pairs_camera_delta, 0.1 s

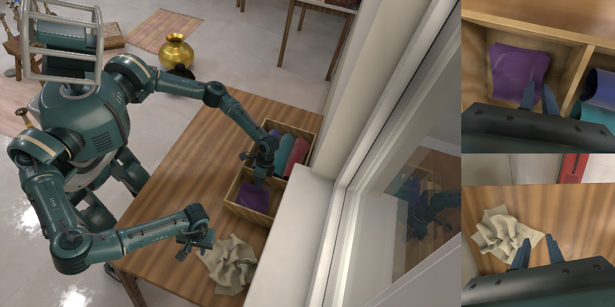R -109 308 1026, -7 65 76, -98 -18 7, 31. L 110 128 1299, -13 76 64, 37 -56 74, 16. Base. Camera 1102, 6 -65 -76

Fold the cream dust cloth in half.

R: position x=+0 y=+0 z=+0 | L: position x=+2 y=-11 z=-6 rotation rx=+1.1 ry=+0.2 rz=-0.1
